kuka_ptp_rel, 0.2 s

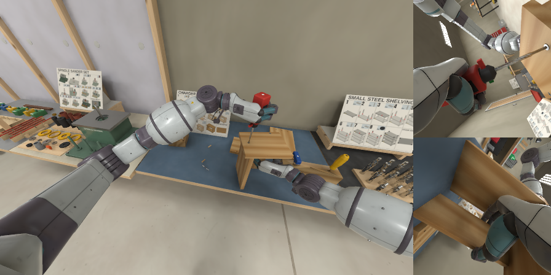R joints 75 60 -83 107 60 20 -88, 746 -149 925, 97 25 1, -25 97 -2, 73, tips 21 10 153, 30 104 155, 5 104 154. L joints 78 31 -50 100 -47 47 36, 704 -128 1185, 50 -87 -4, 86 50 -13, 0, tips 13 -56 141, 27 -38 131, 8 -44 97. Torso joints 473. Base. Head 13 41. Camera 201 19 1442, 74 17 -65, 22 -98 0

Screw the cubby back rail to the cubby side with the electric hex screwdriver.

R: GRIP(58.7)
L: PTP_REL {A1 0.21, A2 -0.02, A3 -0.03, A4 0.03, A5 -0.01, A6 -0.07, A7 0.21}
